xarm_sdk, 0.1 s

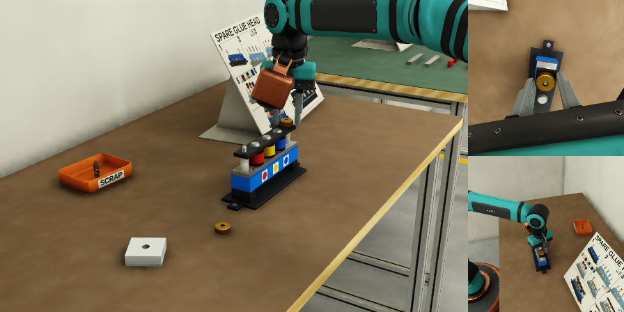R 503 -371 122, 0 0 -100, -99 -13 0, 35. Camera 205 878 573, 29 -87 -39, -95 -31 -1
arm.set_servo_cartesian([502.5, -370.9, 121.6, -179.8, -0.1, -82.3])
arm.set_gripper_position(267)

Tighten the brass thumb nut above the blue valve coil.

arm.set_servo_cartesian([502.7, -371.4, 122.2, -179.8, 0.0, -54.3])
